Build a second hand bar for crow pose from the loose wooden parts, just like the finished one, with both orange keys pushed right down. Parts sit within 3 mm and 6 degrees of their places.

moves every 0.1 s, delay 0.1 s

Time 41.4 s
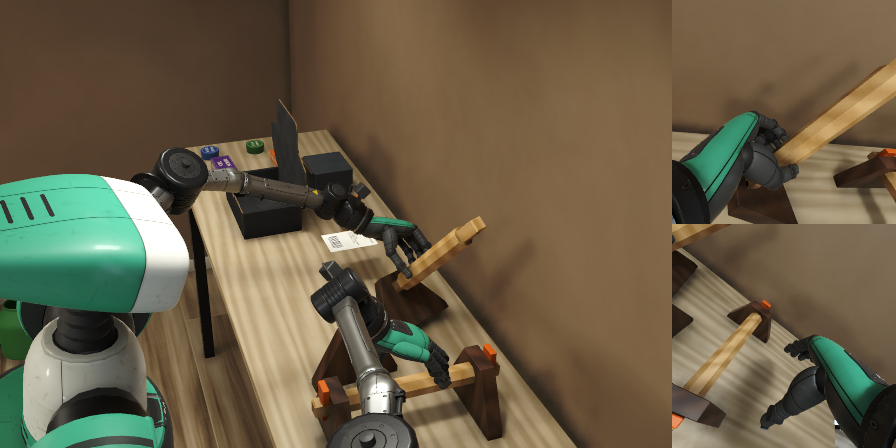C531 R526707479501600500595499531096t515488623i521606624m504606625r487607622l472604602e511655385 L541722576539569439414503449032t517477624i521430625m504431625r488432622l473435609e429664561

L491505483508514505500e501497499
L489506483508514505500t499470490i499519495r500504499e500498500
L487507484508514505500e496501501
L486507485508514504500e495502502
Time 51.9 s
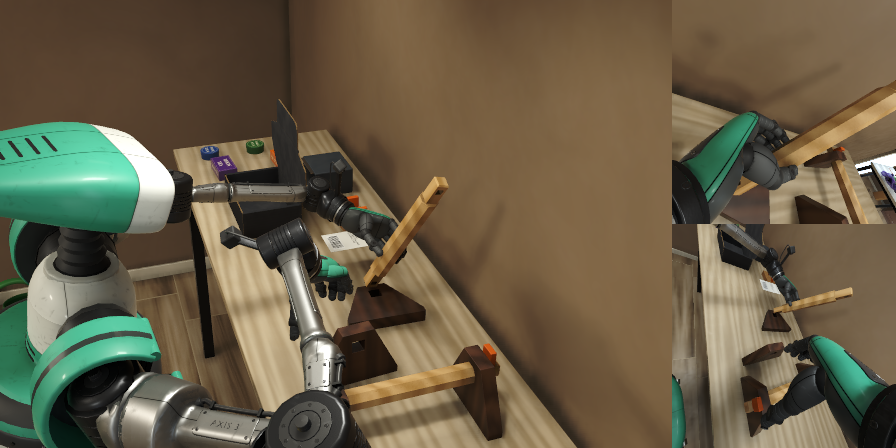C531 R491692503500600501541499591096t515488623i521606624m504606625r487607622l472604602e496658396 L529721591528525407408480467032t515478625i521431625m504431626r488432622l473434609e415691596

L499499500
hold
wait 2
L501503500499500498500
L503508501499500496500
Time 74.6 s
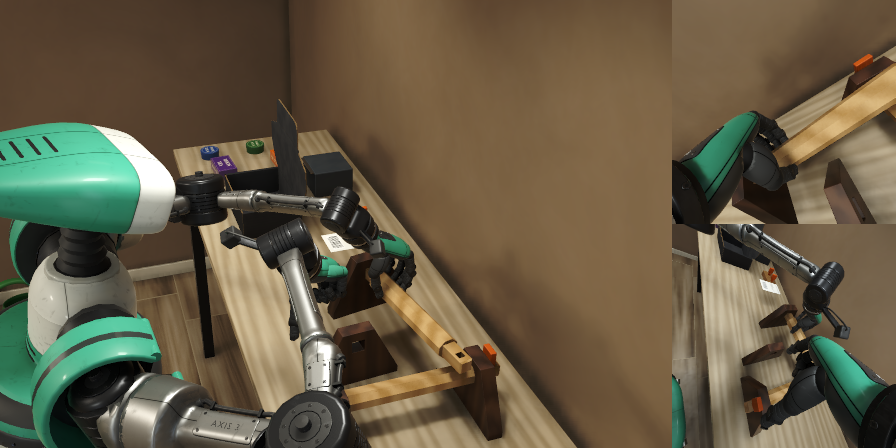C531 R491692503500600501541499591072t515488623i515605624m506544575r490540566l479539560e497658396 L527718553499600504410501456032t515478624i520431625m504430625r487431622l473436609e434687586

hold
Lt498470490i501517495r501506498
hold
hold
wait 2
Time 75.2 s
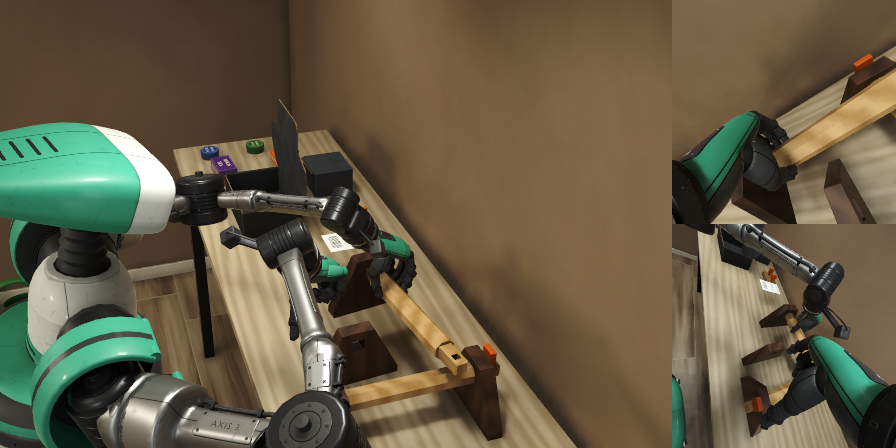C531 R491692503500600501541499591072t515488623i515605624m506544575r490540566l479539560e497658396 L527718553499600504410501456032t514478624i522431625m504430625r487430622l473436609e434687586

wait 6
Lt500470490r500506498
Rt500505502i500489502 L497496502
Rt500511502i500483502 L492494506
Rt500511501i500484501 L484490514501500501500
Rt500512500i500489500 L475486523502499501500
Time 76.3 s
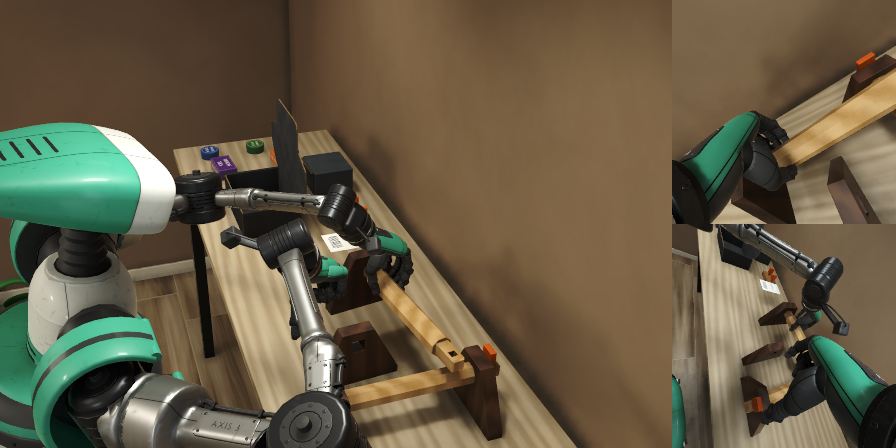C531 R491692503500600501541499591055t515497625i515590626m506544575r490540566l479539560e497658396 L524716556498600505410501456032t515478624i522431625m504430625r487430621l473436609e431686588

R501501502501502500500t500510500i500490500 L468484530503499501500
R504503505502504501500t500511500i500495500 L464485534503499502500
R509507511503509504500t500510500i500496500 L463488535503499502500e462491520
R516513518505515506500t500506500i500494500m500500499 L462490536503498503500t501470490i499517495r501505498e460490518
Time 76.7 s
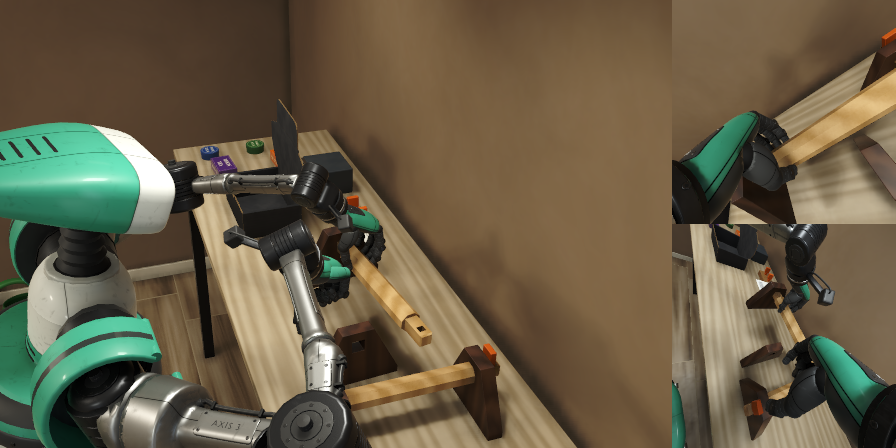C531 R492693504499600504545497589040t515508625i515582626m506544575r490540566l479539560e497658397 L511711568497600508411501455032t515478624i522431625m504430625r487430621l473436609e421685595

R521517523507520507500t500499500i500498500 L462493536504498503500e459492515
R523518524509522507500t500502500 L462496536504499502500e457493512
R523518525509523507500i500502500 L461497536503499502500e453492510
R522518526509523508500m500500501 L461497536503498502500e454491506
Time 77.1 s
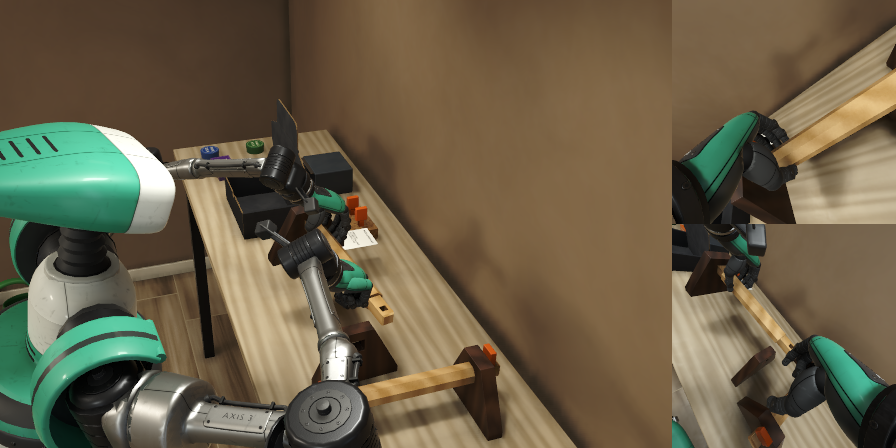C531 R501700515490598516570495571035t515511625i515579626m506544574r490540566l479539560e500661403 L494709584494599514412501453032t515478624i521431625m504430625r488430621l473436609e402681602

R521518524508521508500t500501500 L462501536503498502500e455491502
R520517521507519506500 L464506535503499502500e454490499
R517520518506517505500 L470518528503499502500
R513525514505513504500 L480530519502499502500
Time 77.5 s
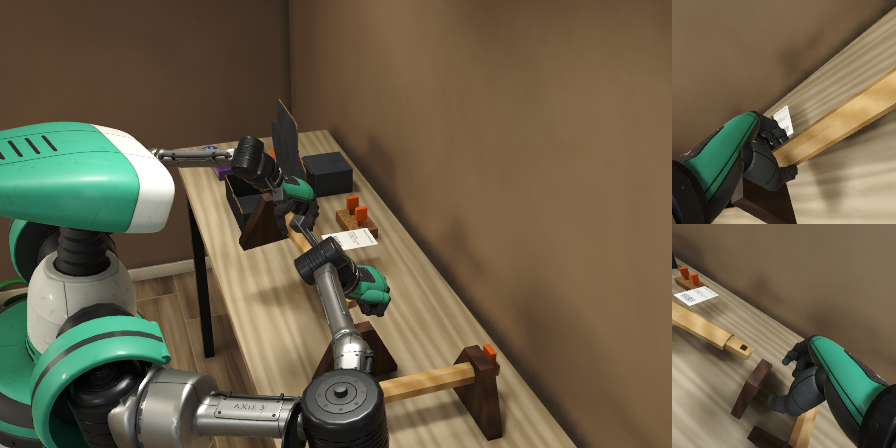C531 R511709527486594531590499545034t515513625i515580626m506544575r490540566l479539560e504666414 L477713601491598518413501451032t515478624i521431625m504430625r488430621l473436609e377676603

R508526509504509502500 L490533510
R504520504 L497524503t502470490m501510497r500504499
R501511500501501500500 L499513499
L500503499
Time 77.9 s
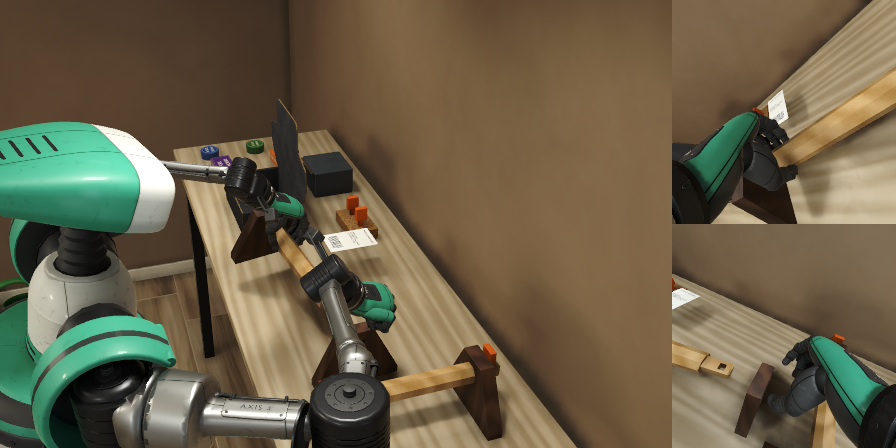C531 R513718530486592536593499537034t515513625i515580626m506544575r490540566l479539560e505671417 L474725604490598518413500451032t516478624i521431625m504430626r488430621l473436609e374677602

R499500499
hold
hold
hold
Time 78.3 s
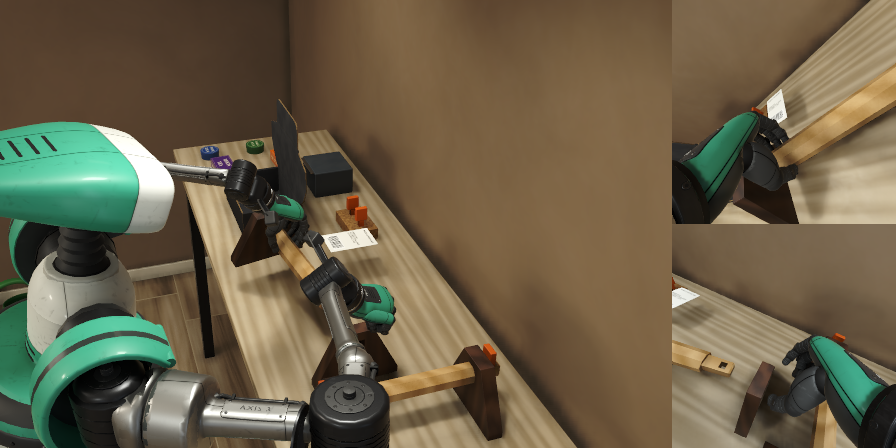C531 R513718530486592536593499537034t515513625i515580626m506544575r490540566l479539560e505671417 L474725604490598518413500451032t516478624i522431625m505430626r487430621l473436609e374677602

hold
hold
R499500499
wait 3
R499504500 L500499494501499500500
R499512500 L501500489
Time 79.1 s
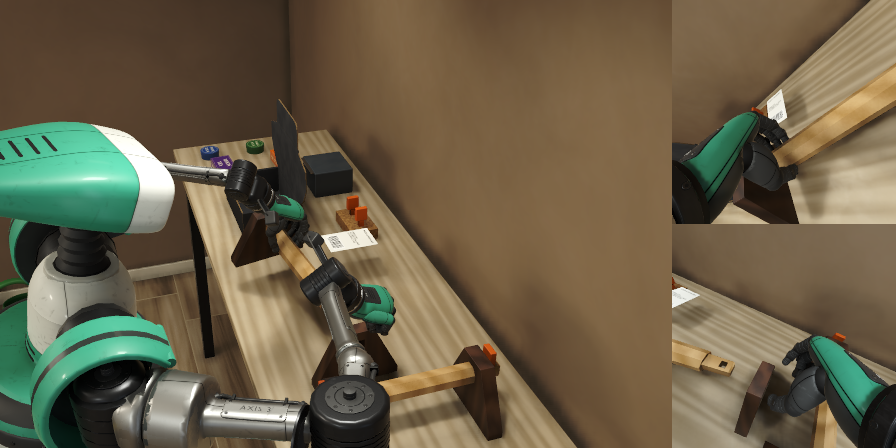C531 R513719530487592536593499537034t515513625i515580626m506544575r490540566l479539560e505671417 L474725604490598519413500450032t516478624i522431625m505430626r487430621l473436609e374677602

R500522500 L503501486501498501500
R500530500 L503501485502498501500
R499533500500499500500 L503500485502498500500
R499529501 L503500486501498500500
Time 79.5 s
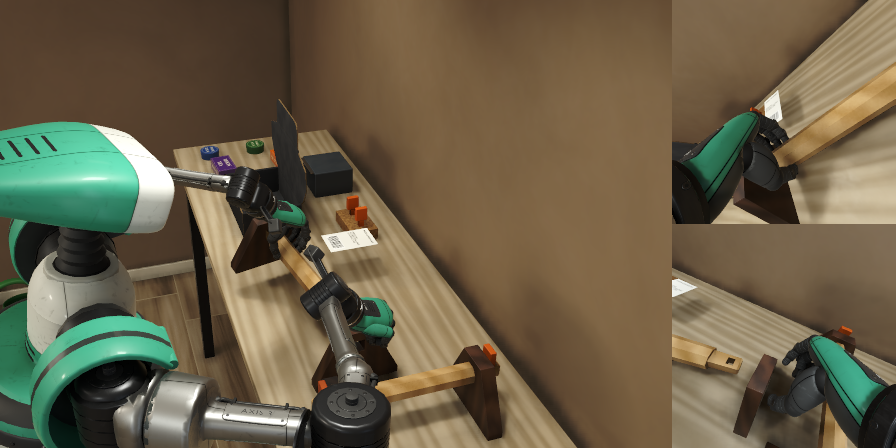C531 R513728530486593535593499537034t515513625i515580626m506544575r490540566l479539560e505675418 L475726599489597520414501449032t516478624i522431625m505430626r487430621l473436609e377679602

R498518504 L503499488
R497508505500500500500 L503499490
R498502504 L502497491
R499500501 L500495491
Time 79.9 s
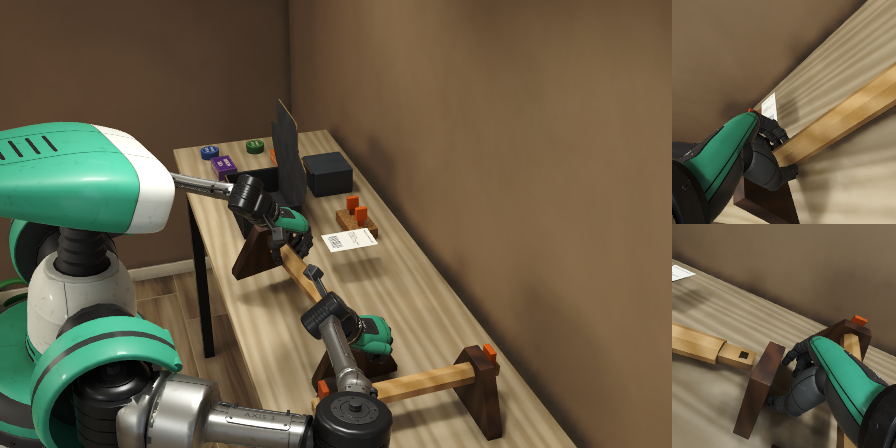C531 R512737532486593535592500538034t515513625i515580626m506544575r490540566l479539560e505680420 L477726593489597521415501447032t516478624i522431625m505430626r487430621l473436609e382681603

L497493493
L496493495
L500498499498502500500
L506505502496505499500
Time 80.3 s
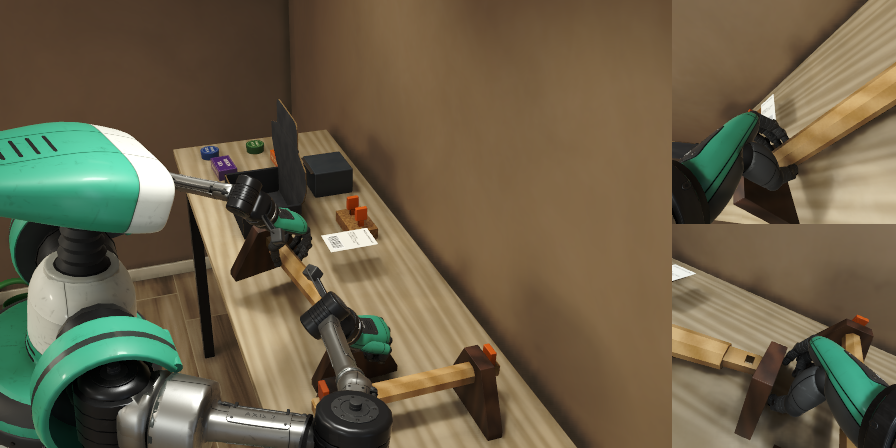C531 R512737532486593535592499538034t515513625i515580626m506544575r490540566l479539560e505679420 L476725591489597521415501447032t516478624i522431625m505430626r487430621l473436609e382681603

L512512504494507498500
L517515504493508497500
L520516503493508497500
L521514501494508497500
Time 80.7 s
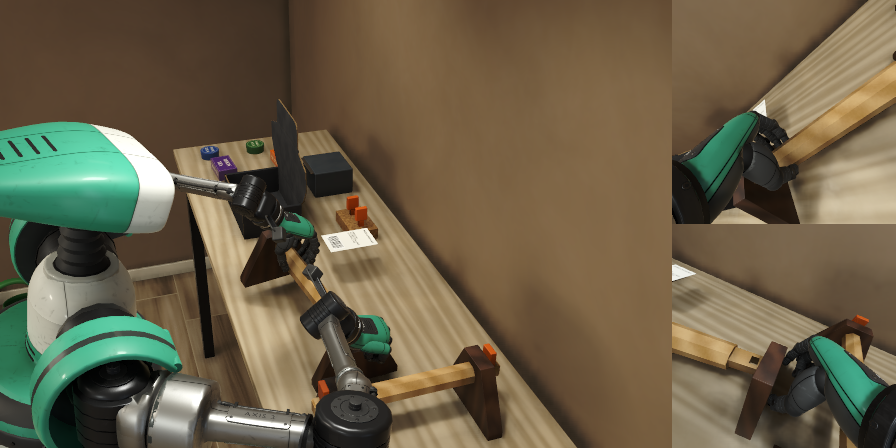C531 R512737532486593535592499538034t515513625i515580626m506544575r490540566l479539560e505679420 L481730592492599513411499455032t516478624i522431625m505431626r487430621l473436609e381682603

L516509493496505498500e511504500
L510503487e512503500
L507499484500501499500e510503500
L506499484e510504500
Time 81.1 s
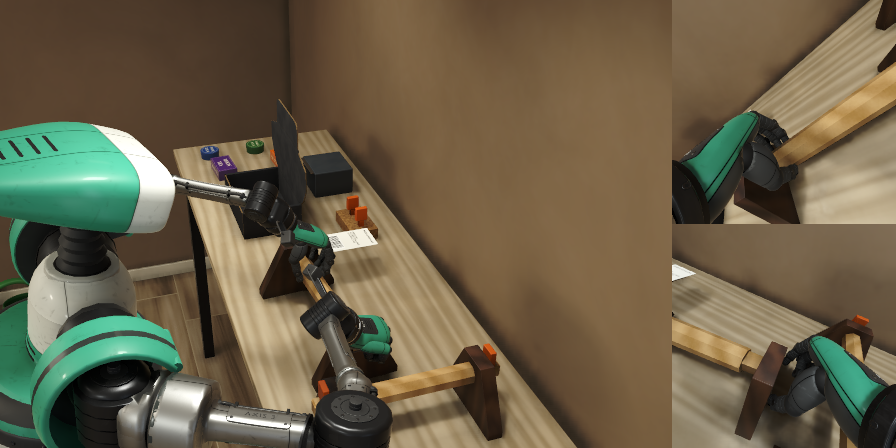C531 R512737532486593535592499538034t515513625i515580626m506544575r490540566l479539560e505680420 L488735589496600507408499462032t516478624i522431625m505430626r487430621l473436609e385684603

L504500487499500499500e509503499
L503501491
hold
hold
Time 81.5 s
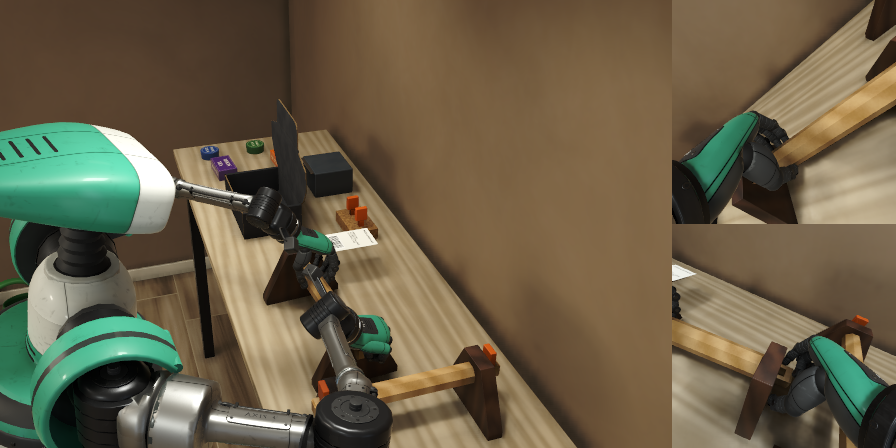C531 R512736532486593535592499538034t515513625i515580626m506544575r490540566l479539560e505680420 L491735584497600507407500463032t516478624i522431625m505430626r487430621l473436609e389685602

hold
L499502499t500477494i499513497m500508497r501503500
Lt500492498i499504499m500503499r500501500
Lt500501500i500499500m500499500r500499500l500499500
L500501500t500501500m500499500r500499500l500498500
Lt500502500i501498500m500498500r500498500l500497500
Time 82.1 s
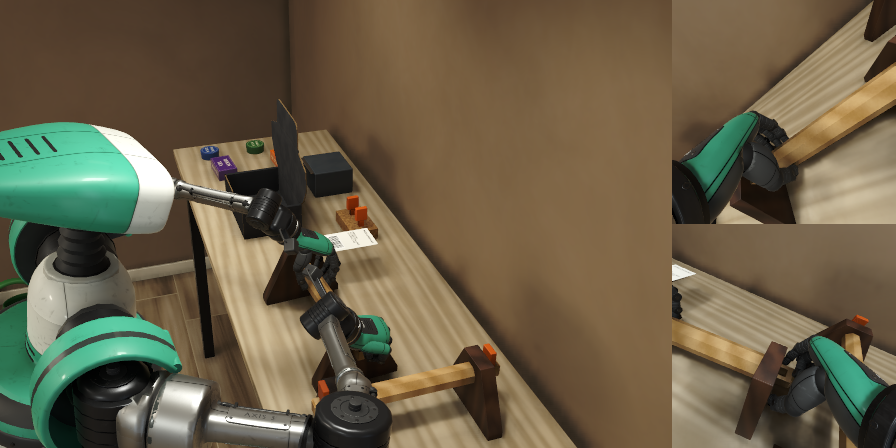C531 R512737532486593535592499538034t515513625i515580626m506544575r490540566l479539560e505680420 L490735584497600507407500463035t515479624i521429625m504429626r487429621l473436609e389685602

Lt500502500i500498500m500498500r500497500l500497500
Lt500505500i500494500m500495500r500494500l500493500
Lt500508500i500491500m500491500r500491500l500487500
Lt500506500i500493500r500494500
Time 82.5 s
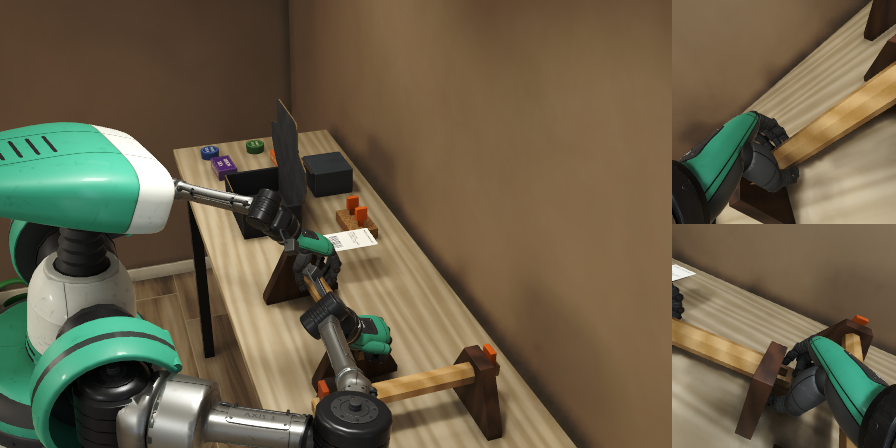C531 R512737532486593535592499538034t515513625i515580626m506544575r490540566l479539560e505680420 L490736584497600506407499463043t515483624i521425625m504425626r488425621l473430609e389686602

Lt500503500m500496499r500496500l500491500
Ll500495500
hold
Lt500499500
L500493500
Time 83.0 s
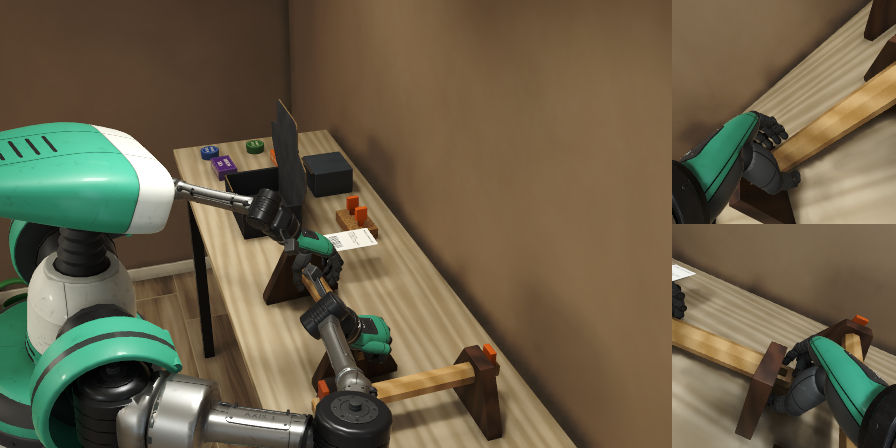C531 R512737532486593535592499538034t515513625i515580626m506544575r490540566l479539560e505680420 L490736584497600507407499463053t515488624i521420625m504420625r487419621l473418609e389686602

L499485500499500500500
L499473501
L498465505498500499500
L492470519493499497500
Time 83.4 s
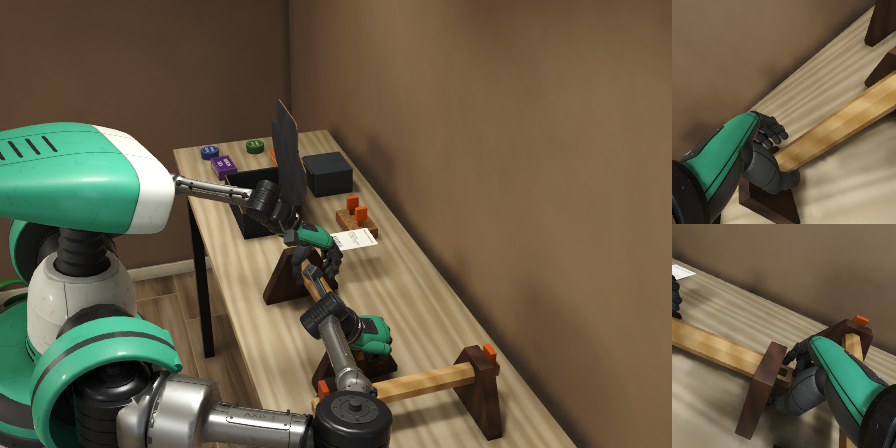C531 R512737532486593535592499538034t515513625i515580626m506544575r490540566l479539560e505680420 L490729584497600506407499462052t515487624i521420625m504420625r487419621l473417609e388684603

L486480533488498495500
L482490542485498494500
L482496544484498493500
L482500544484497493500
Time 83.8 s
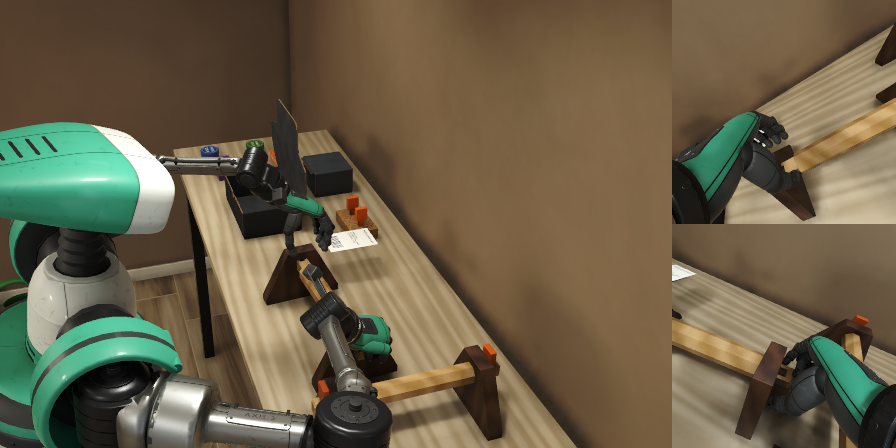C531 R512737532486593535592499538034t515513625i515580626m506544575r490540566l479539560e505680420 L484720598504599487408499460052t515487624i521420625m504420625r488419621l473417609e373677602

L483504542485497493500
L486516532488497494500
L491527521492498496500
L496532509496499498500
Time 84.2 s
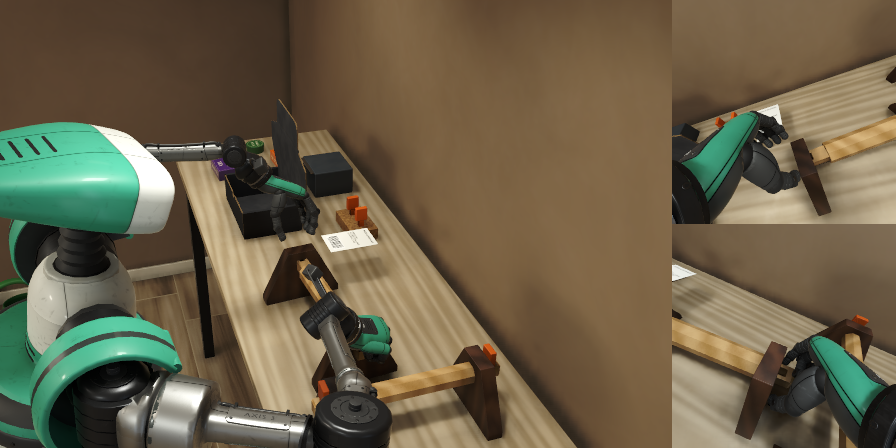C531 R512737532486593535592499538034t515513625i515580626m506544575r490540566l479539560e505680420 L479723612513594469410499457052t515487624i521420625m504420625r488419621l473417609e367674600

L500533500
L502528494
L502520491
L503510490
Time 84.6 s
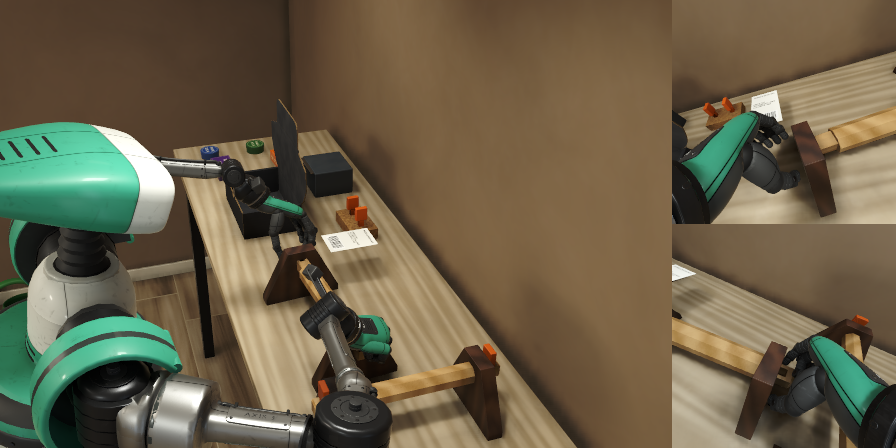C531 R512737532486593535592499538034t515513625i515580626m506544575r490540566l479539560e505680420 L478737613515593466410499457052t515487624i521420625m504420625r488419621l473417609e368676600

L504503489
L504500488
R500499501 L504500487
L505500487
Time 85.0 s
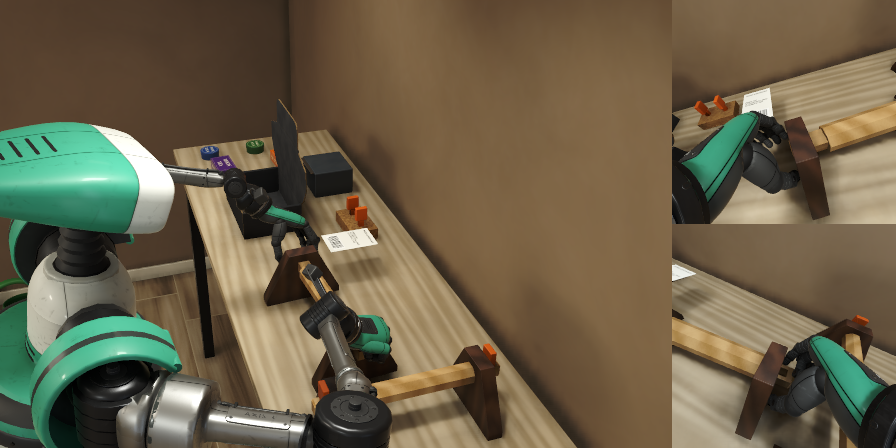C531 R512737532486593535592499538034t515513625i515580626m506544575r490540566l479539560e505680420 L480739608515593466410499456052t514486624i521420625m504420625r488419621l473417609e368677601

L505500488
L504500490
R500500500500501500500 L503500491
hold
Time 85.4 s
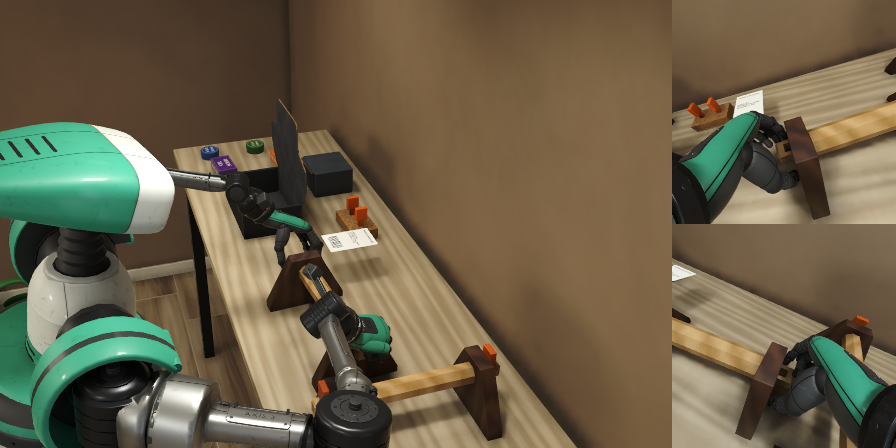C531 R512736532486593535592499538034t515513625i515580626m506544575r490540566l479539560e505680420 L482739604515593466410499456052t514486624i521420625m504420625r488419621l473417609e369677601

hold
Lt502501500
Rt502500499
hold
Ri500501499 Lt503501501
R500499500t503500500
R502498495 L499498503
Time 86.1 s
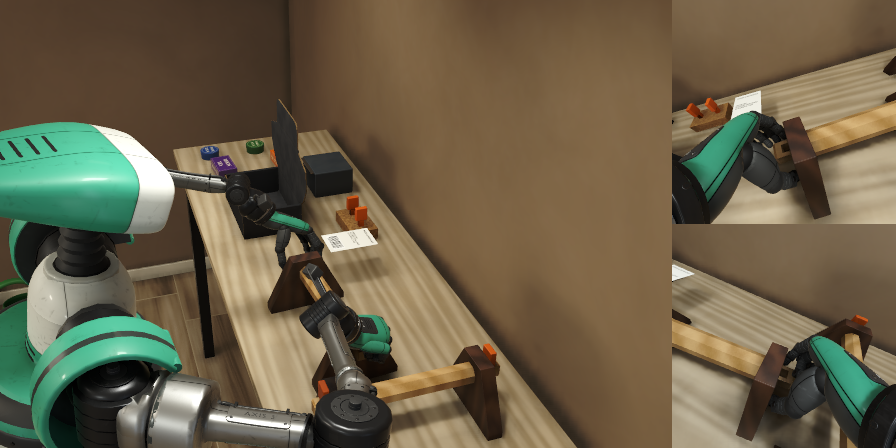C531 R512736532486593535593500537034t514513624i515580625m506544575r490540566l479539560e505680421 L482739603515593466410499456052t514486625i520420625m504420625r488419621l473417609e369678601

R504494491t503501501 L497494507
R503481492i500500501 L496481507
R501467495t499500501 L498467505t499500499
R500461498e500478496 L499459502
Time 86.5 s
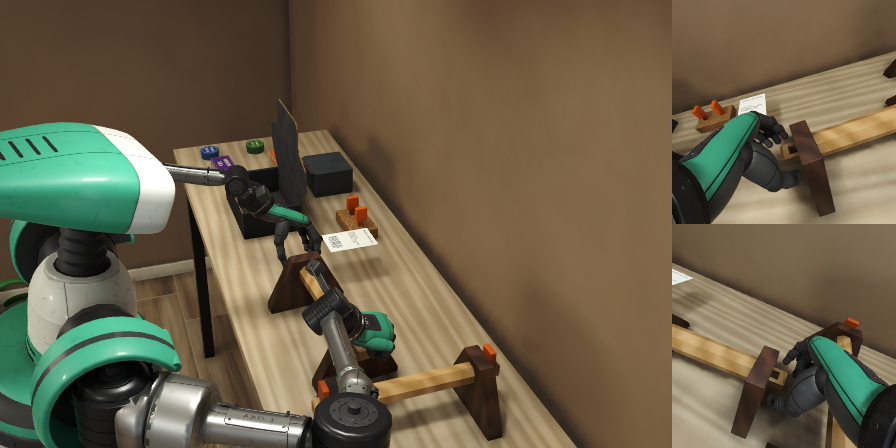C531 R514731529486592536593499537034t517514624i515581625m506544575r490540566l479539560e505678417 L481734606515593466410499457052t517487625i521420625m504420625r488419621l473417609e368676601

R500462499i500499500 L499461500
R501471500 L500471500t499500500
R501482500 L500482500
R500491500 L500491500
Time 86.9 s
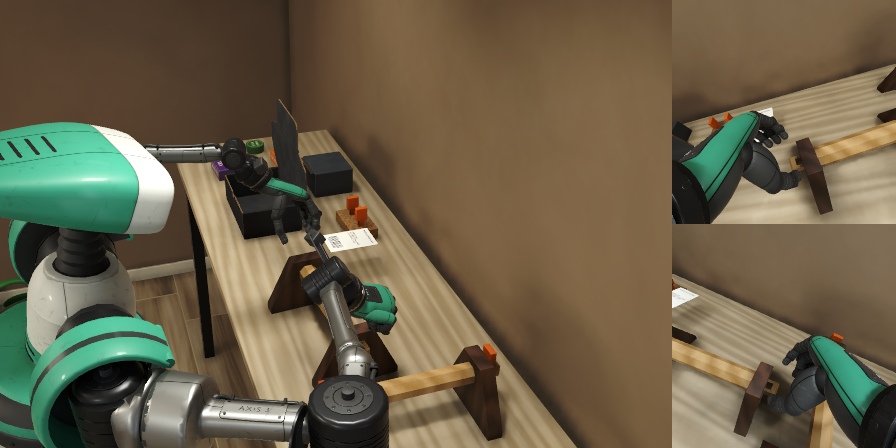C531 R514717529486593535593499537034t516513625i515580625m506544575r490540566l479539560e505670416 L481719606516593466410499456052t516487624i521420625m504420625r488419621l473417609e367674600

R500497500 L500497500
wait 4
L500500500
R500500500 L501500500
hold
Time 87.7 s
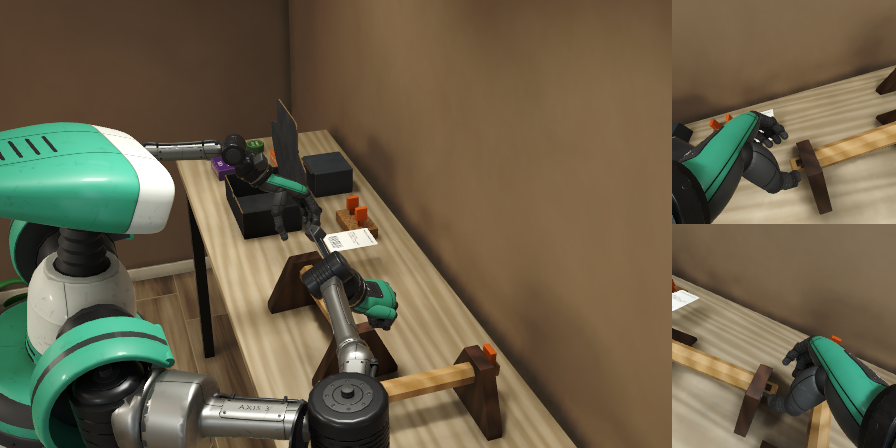C531 R514715529486593535593499537034t516513625i515580625m506544575r490540566l479539560e505669416 L481718606515593466410499456052t515487624i521420625m504420625r488419621l473417609e367674600

L500500500
R500500500
hold
B500504499
B501513494
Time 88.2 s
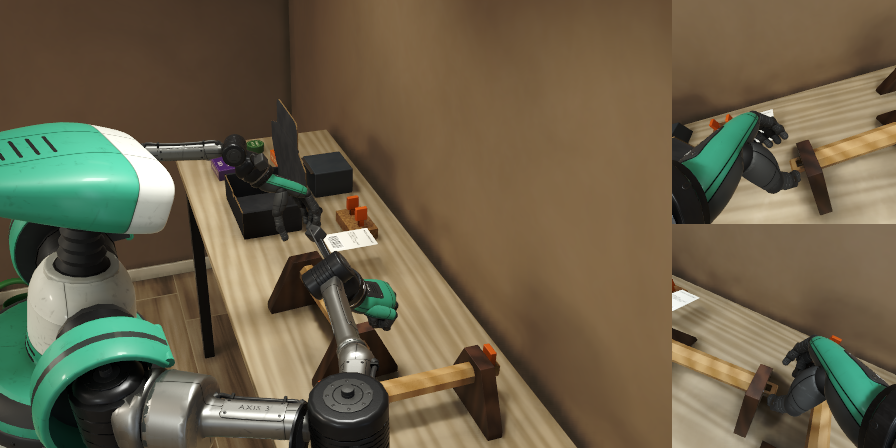C531 R514715529486592535593499537034t516513625i515580625m506544575r490540566l479539560e504669417 L481718606515593466410499457052t515487624i521420625m504420625r488419621l473417609e367674601

R499500502 B502526488
B503537483
B503545479
B504547478
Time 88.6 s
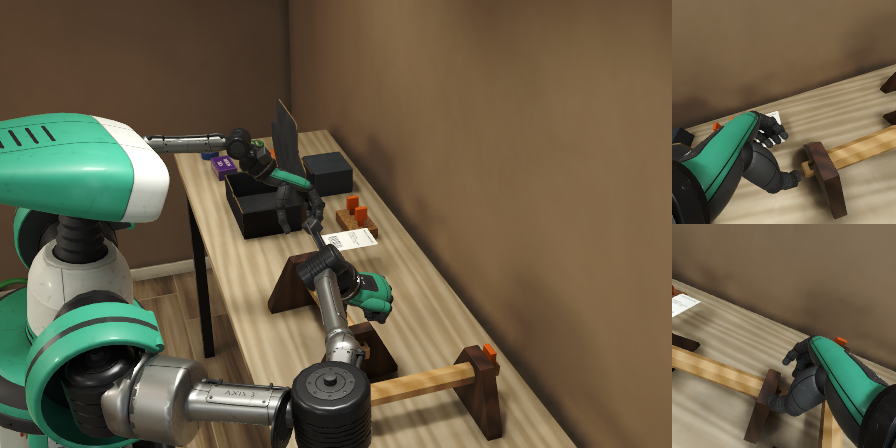C531 R512715536488592536594499534034t516513625i515580625m506544575r490540566l479539560e499669423 L482718614514593466408499460052t515487624i521420625m504420625r488419621l473417609e368674611

B504545479
B503538482
B501527487
B501514493
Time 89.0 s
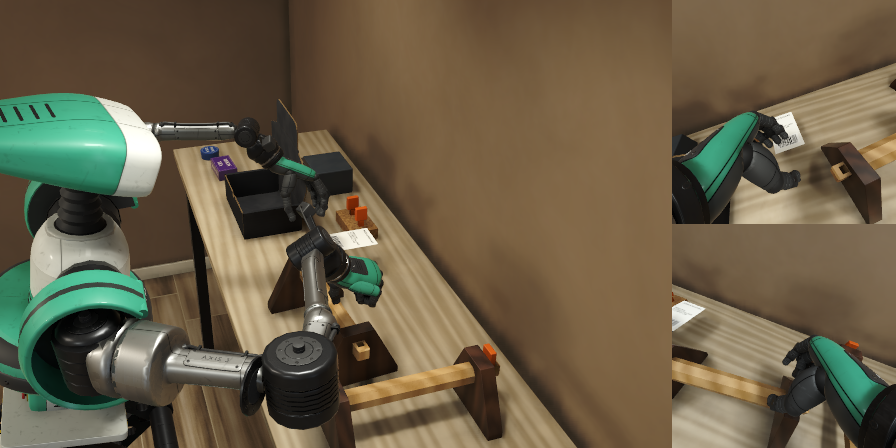C531 R509716547490593536596500528034t516513625i515580625m506544575r490540566l479539560e490669435 L485719627512593464406499466052t515487624i521420625m504420625r488419621l473417609e370674631

hold
hold
hold
hold
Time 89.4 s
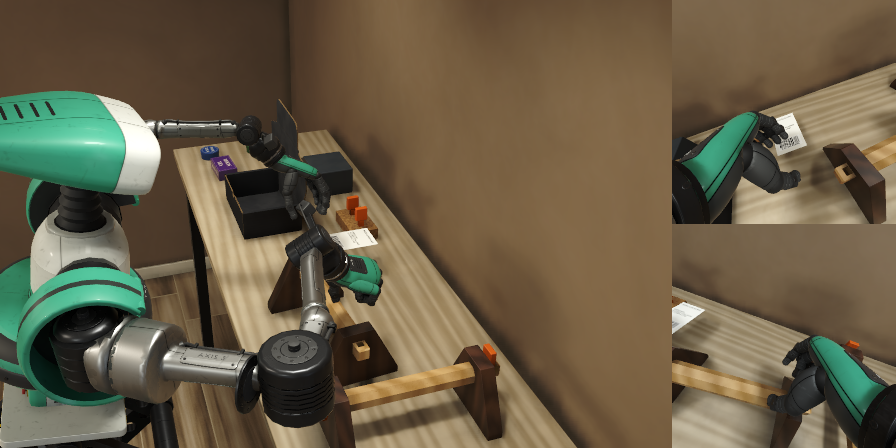C531 R510715547490592537596499527034t516513625i515580625m506544575r490540566l479539560e488669437 L485718627512593465406499466052t515487624i521420625m504420625r488419621l473417609e371674635

hold
hold
hold
hold
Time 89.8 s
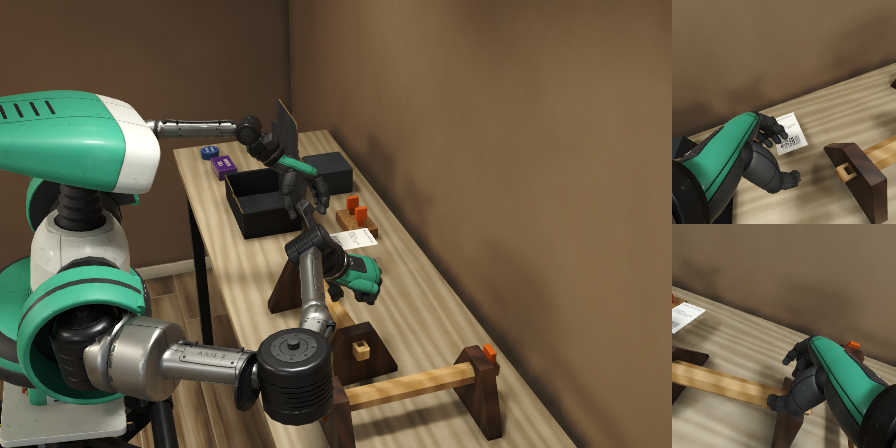C531 R509715548490593536596499527034t516513625i515580625m506544575r490540566l479539560e488669437 L485718628512593465406499466052t515487624i521420625m504420625r488419621l473417609e371674635

Lt499501500i499498500m500502500
Lt500507501i498491501m500515493r500509498l500503500
Lt500516501i496485501m500529477r501527486l502521496
Lt500522499i495479499m501532459r502540462l506541478
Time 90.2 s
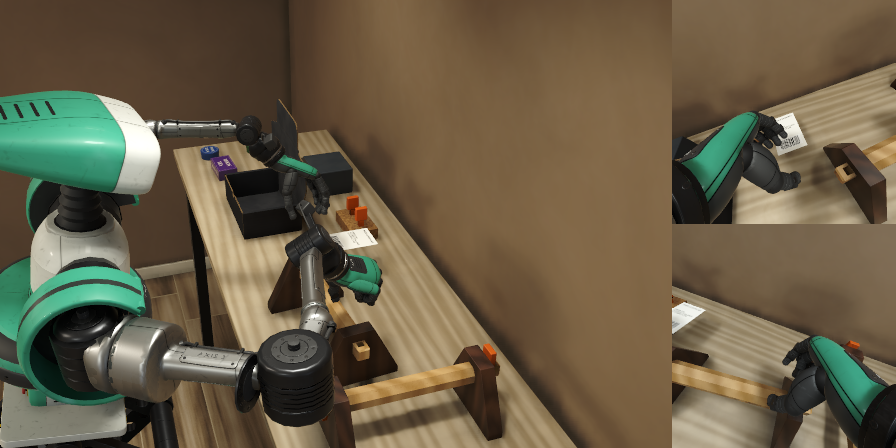C531 R509715548490593537596499527034t516513625i515580625m506544575r490540566l479539560e488669437 L485718628512593465406499466054t515491625i520414626m504429621r488424620l473419609e371674634

Lt500518498i496486498m502521459r502530454l505538461
Li497490498m502508477r501513461l503521458
Li499496499m500503492l501504472
Lm500500495r500500493l500500488
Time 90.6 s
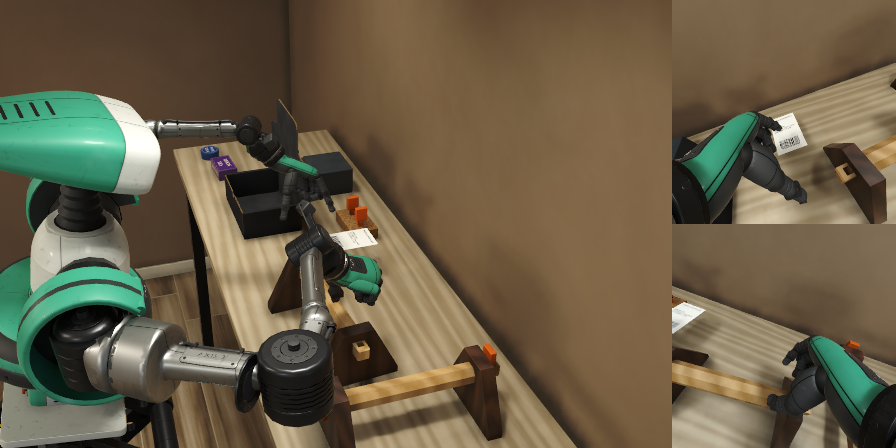C531 R509715548490593537596499527034t516513625i515580625m506544575r490540566l479539560e488669437 L485718628512593465406499466070t515511623i515395624m506456579r490460571l478461568e371674634

Lt500496501i500501500r501500497l501500495
R502499495 L503500503501500501500t500490501i500506501
R505499488500501500500 L507500508504500501500t500485501i500511501r500500499
R510499476500502500500 L514500517507500502500t500487500i500515501
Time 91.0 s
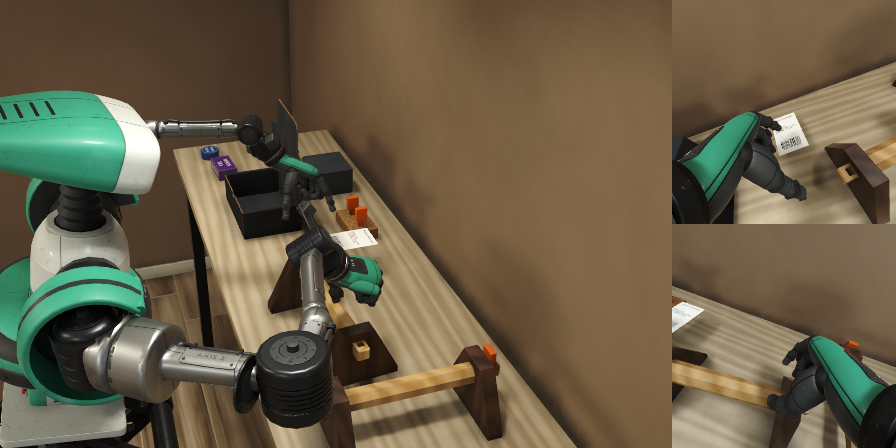C531 R510715546490593537596499527034t516513625i515580625m506544575r490540566l479539560e488669436 L486719629511593466406499466063t515505624i515399625m506456574r490460566l479461560e372674635

R516498464500502500500 L522501526511500504500t500489500i500514501
R520497455500502500500 L528502532514500505500t500488500i500513500
R522497451500503500500 L531503536516500505500t500493500i500512500
R522497450500504500500 L532503537517500505500t500494500i500504500
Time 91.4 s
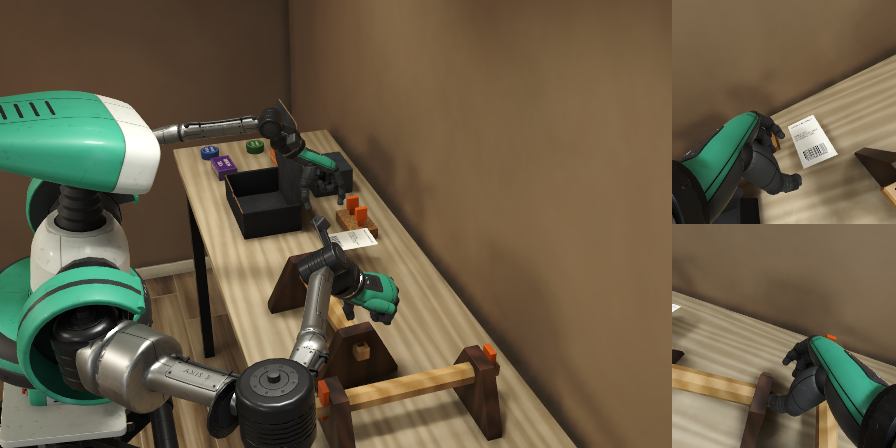C531 R517714530492593537597499524034t516513625i515580625m506544575r490540566l479539560e483670423 L496719642505598482406499467038t515490624i515417625m506456574r490460566l479461560e383680635

R521497450500503501500 L531503537517499506500t500496500i500504500
R521497450500503501500 L531503538517499506500t500497500i500502500
R522497450500503500500 L531504538517500505500t500502500i500501500
R522498450500503500500e475499476 L527512532515500504500t501493499i501509499m500500499r500500499l500500499e537499488
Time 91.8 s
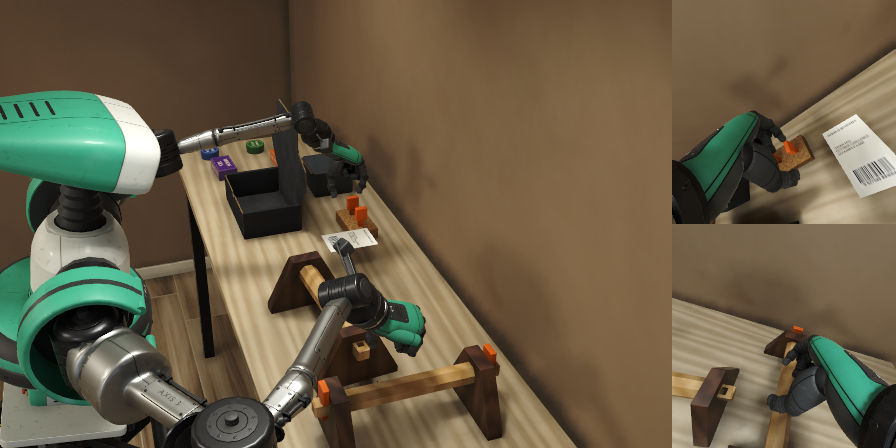C531 R527713508493592538598500519034t516513625i515580625m506544575r490540566l479539560e472671408 L509721659496600506406498466031t515485624i515422625m506456574r490460566l479461560e403684633

R522497450500503500500e476498479 L520522524512500503500t500500499i500501500m500501500r501500500l500499500
R522497450500503500500 L511523515508500501500t500491499i500508499m500500499r500500499l500500499
R522497450500504500500 L504519506t499502500i499496500m500500501r500500501l500500501
R521497450500504500500 L500513502
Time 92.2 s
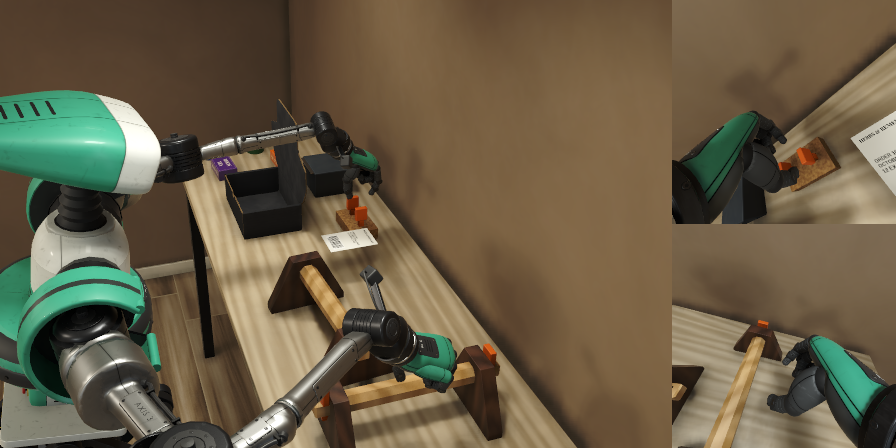C531 R537712486495592538599500514034t516513625i515580625m506544575r490540566l479539560e462671398 L516729669492598519406499466024t515481624i515427625m506456573r490460565l479461559e416685628

R522497450499503500500
R521498452499503500500
R520497455500503500500
R516497465500503500500
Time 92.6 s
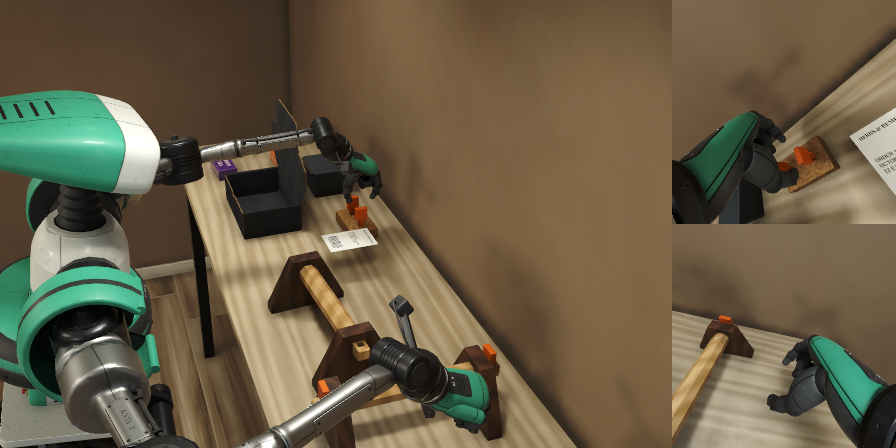C531 R547711464497593538600500509034t516513625i515580625m506544575r490540566l479539560e455672394 L516731669493598520406500466029t515484624i515423625m506456574r490460566l478461560e416686628

R510498477
R505499488
hold
hold
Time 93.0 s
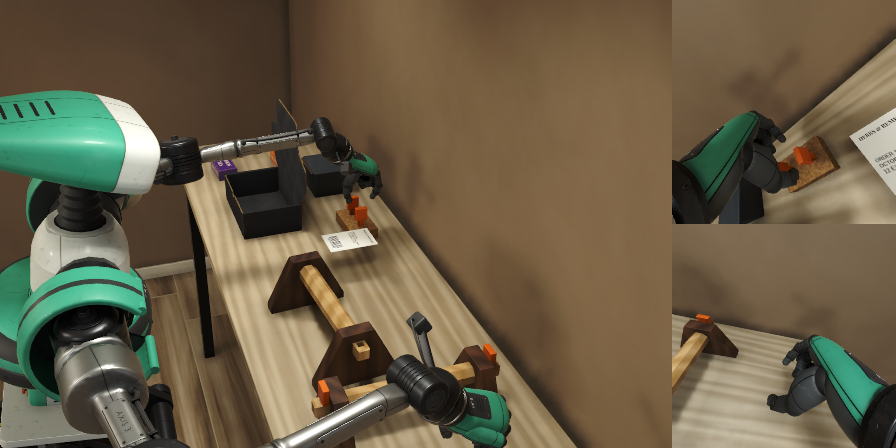C531 R551711456497593538600500507034t516513625i515580625m506544575r490540566l479539560e454672393 L516731669493598520406500466029t515484624i515423625m506456574r490460566l478461560e416686628

R500500500
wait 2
L500504499
L500509498501500501500
L500513498
L500514499
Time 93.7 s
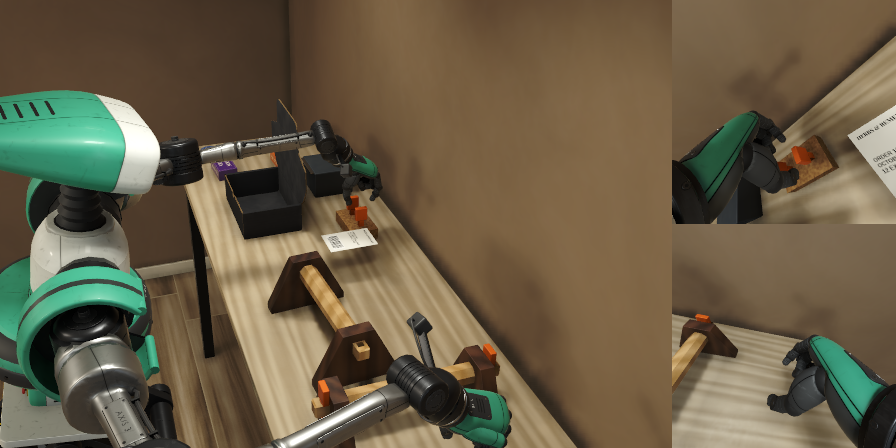C531 R551711456498593538600500507034t516513625i515580625m506544575r490540566l479539560e454672393 L516734668492597521406499466029t515484624i515423625m506456574r490460566l478461560e416687627

L500512500
L500509500
L500505500
hold
